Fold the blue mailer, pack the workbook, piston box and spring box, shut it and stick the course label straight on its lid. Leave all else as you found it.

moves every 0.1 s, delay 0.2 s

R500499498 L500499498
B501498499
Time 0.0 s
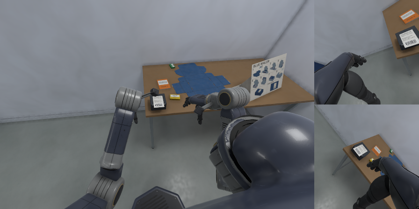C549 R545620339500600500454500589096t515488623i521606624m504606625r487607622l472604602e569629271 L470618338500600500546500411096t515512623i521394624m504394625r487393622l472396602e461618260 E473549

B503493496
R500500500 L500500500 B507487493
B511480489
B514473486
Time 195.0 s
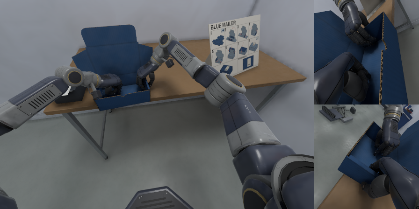C548 R488603374500600500404500473005t516540622i520559624m504560623r488560620l472561609e556565324 L451606366504597524428520434000t521456581i517450625m506456574r490460566l478462560e385567274 E492548

hold
R498500499m500495498r500498500
R498498499l501498499
R498497499
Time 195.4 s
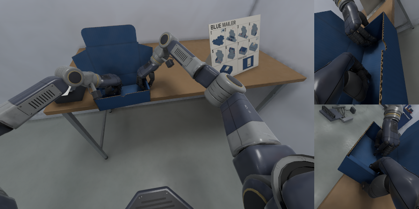C548 R488603374500600500404500473004t516540622i522558624m504559624r487560621l472560609e555565324 L452606366504597524428520434000t521456581i517450625m506456574r490460566l478462560e386567274 E492548

Rr500497499 Li500500499
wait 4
Rm501494497
hold
Li500499500
Rt502521491l499500500
hold
R498499498
R498501498501500501500
R498503498l501499500
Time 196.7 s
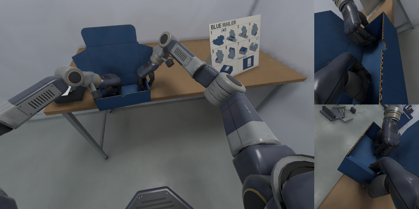C548 R488602373500600499404500473005t516539623i522558624m505559624r487559621l472559609e556565324 L452606366504597524428520434000t521456581i517449625m506456574r490460566l478462560e386567274 E492548

R498504497
hold
R498504498
hold
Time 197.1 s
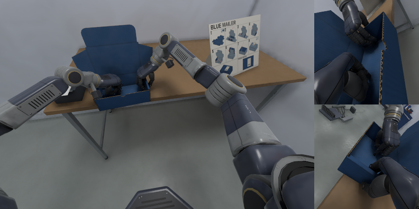C548 R487603373500600501404500473004t516539623i522557624m505558623r487559621l472559609e556566324 L451606366504597524428519434000t521456581i517449625m506456574r490460566l478462560e385567274 E492548

hold
R498501498
R498498498
R498496498
R498493498
R497491498
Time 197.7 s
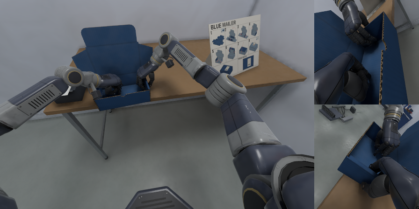C548 R487602373500600500404500473005t516539623i522558624m505558623r487559621l472559609e556565324 L452606366504597524428520434000t521456581i517450625m506456574r490460566l478462560e385567274 E492548

R498491499t502522491i498485494m500492497r501498499 Li500498500
R498491499
hold
Rt503525489m500492496r500499500l500499500
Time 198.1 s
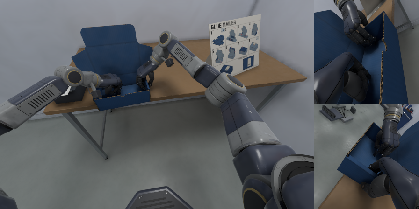C548 R487601373500600500404500473005t516538623i520557624m505558624r488558620l473558609e556565324 L452605365505597524428520434000t521456581i517450625m506456574r490460566l478462560e385567274 E492548

Li500497500
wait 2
R499499500 Li500497501
R499501500
R499502499 Li500497501
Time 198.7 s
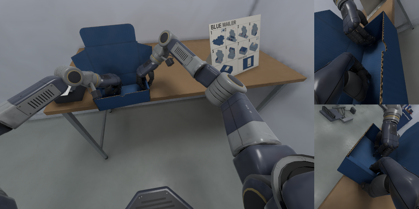C548 R487601373500600500404500473004t516538624i519557624m505557624r488558621l472558609e556565324 L452605365504597524428520434000t521456581i517450625m506456574r490460566l478462560e385567274 E492548

R499503499 Li500498500
R499505499 Li500499500
R499507500
R499507500 Li500500499
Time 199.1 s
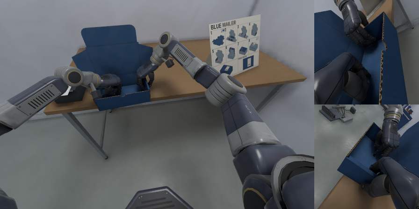C548 R487602373499600501404499473004t516538624i519556624m505557623r488558621l472558609e556566324 L451606366504597524428519434000t521456581i517449625m506456574r490460566l478462560e385567274 E492548

hold
hold
R499506499 L500495497
R498506498 L500476497i500499500e501481504
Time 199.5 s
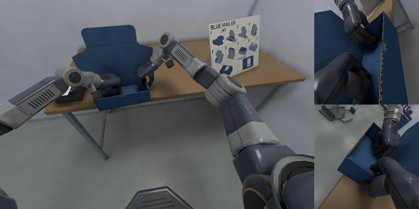C548 R487602373499600501404499473004t516538624i519556624m505557623r488558621l472558609e556566324 L451606365504597523427519434000t521456581i517450625m506456574r490460566l478462560e385567274 E492548

R499505498500501499500 L504461498501499501500i500499500e500473503
L510459495503497501500i500499500e501474502
R502506498t502525489i501487495m500492496r500499500l500499500 L521466491506492501500i500499500e502471501
L532473487510488501500i500499500
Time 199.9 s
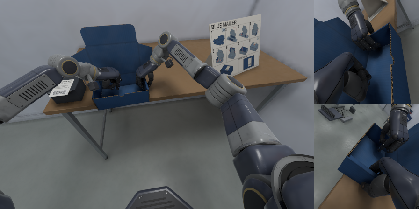C548 R486602372499600501404500474004t516538624i519557624m505557623r488558621l473558609e557566323 L454592364502597524428518432000t521456581i518454624m506456574r490460566l478462560e386557274 E492548

L537478484512487501500i500499500
L539480485512487501500i500499500
L540485489513487501500i500499500
L539491494513487502500i500499500
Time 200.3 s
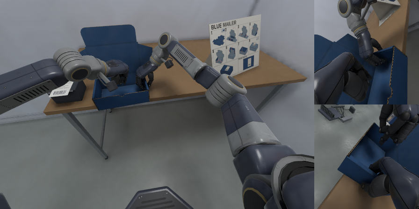C548 R486602373499600501403500474004t516538624i521557624m505557623r488558621l472557609e557566323 L471581358492591541443530423000t521457580i518455623m506456574r490460566l478462560e390543277 E492548

Rt502524490r500498499l500499500 L539499500513487503500i499497501
L538506504512488504500e546504540
L529513503509492503500i499496501e538506529
L517517501506495502500i500498501
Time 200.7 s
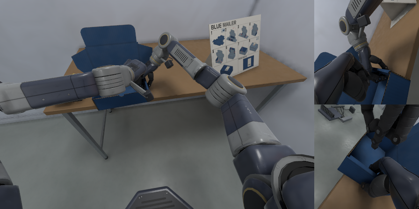C548 R486602372499600501404500474004t516538624i521557624m505557623r488557621l472557609e557566323 L485581359481582554455541421000t521457581i518454624m506456574r490460566l478462560e406543292 E492548

Rl501498499 L506517500
L500515500
L498513499
L497513498500500500500
